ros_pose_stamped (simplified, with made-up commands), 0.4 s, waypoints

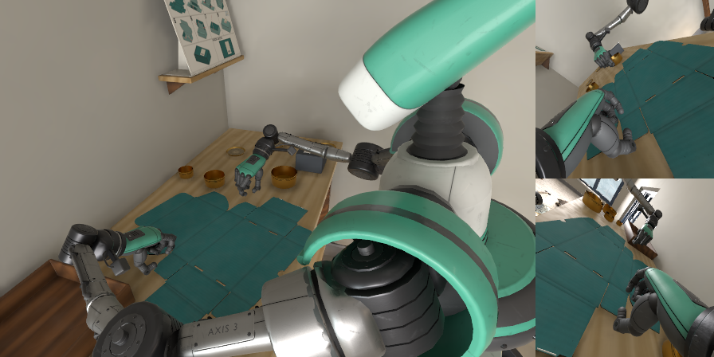R 566 -195 45, 2 25 -97, 5 97 25, 19, tips 17 23 106, 17 70 107, 6 44 74, -10 40 66, -22 39 60. L 578 159 44, -2 -25 -97, 5 97 -25, 18, tips 17 -24 106, 17 -70 108, 6 -43 75, -10 -40 66, -21 -39 60. Base. Camera 37 463 628, 48 -70 -52, -83 -56 -1
right_pose: {position: {x: 0.5662, y: -0.1954, z: 0.0449}, orientation: {x: 0.025, y: 0.992, z: 0.127, w: 0.009}}
right_gripper: {position: 0.0188}
right_thumb: {thumb_x: 0.0172, thumb_y: 0.0232, thumb_z: 0.1063}
right_index: {index_x: 0.0169, index_y: 0.0701, index_z: 0.1074}
right_middle: {middle_x: 0.0060, middle_y: 0.0439, middle_z: 0.0744}
right_ring: {ring_x: -0.0100, ring_y: 0.0404, ring_z: 0.0659}
right_little: {little_x: -0.0218, little_y: 0.0388, little_z: 0.0597}
left_pose: {position: {x: 0.5776, y: 0.1590, z: 0.0439}, orientation: {x: -0.027, y: -0.992, z: 0.124, w: 0.005}}
left_gripper: {position: 0.0179}
left_thumb: {thumb_x: 0.0171, thumb_y: -0.0238, thumb_z: 0.1062}
left_index: {index_x: 0.0172, index_y: -0.0699, index_z: 0.1077}
left_middle: {middle_x: 0.0064, middle_y: -0.0435, middle_z: 0.0746}
left_ring: {ring_x: -0.0099, ring_y: -0.0403, ring_z: 0.0658}
left_little: {little_x: -0.0214, little_y: -0.0385, little_z: 0.0596}
base: {forward: 0.0000, left: 0.0000, turn_left: 0.000}

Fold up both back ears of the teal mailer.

right_pose: {position: {x: 0.5657, y: -0.1954, z: 0.0434}, orientation: {x: 0.024, y: 0.992, z: 0.127, w: 0.008}}
right_gripper: {position: 0.0185}
right_thumb: {thumb_x: 0.0172, thumb_y: 0.0231, thumb_z: 0.1064}
right_index: {index_x: 0.0170, index_y: 0.0695, index_z: 0.1076}
right_middle: {middle_x: 0.0060, middle_y: 0.0440, middle_z: 0.0744}
right_ring: {ring_x: -0.0101, ring_y: 0.0407, ring_z: 0.0660}
right_little: {little_x: -0.0215, little_y: 0.0388, little_z: 0.0598}
left_pose: {position: {x: 0.5773, y: 0.1598, z: 0.0412}, orientation: {x: -0.027, y: -0.992, z: 0.124, w: 0.005}}
left_gripper: {position: 0.0177}
left_thumb: {thumb_x: 0.0170, thumb_y: -0.0234, thumb_z: 0.1069}
left_index: {index_x: 0.0170, index_y: -0.0702, index_z: 0.1072}
left_middle: {middle_x: 0.0063, middle_y: -0.0435, middle_z: 0.0750}
left_ring: {ring_x: -0.0100, ring_y: -0.0405, ring_z: 0.0658}
left_little: {little_x: -0.0211, little_y: -0.0385, little_z: 0.0597}
base: {forward: 0.0003, left: 0.0001, turn_left: 0.000}
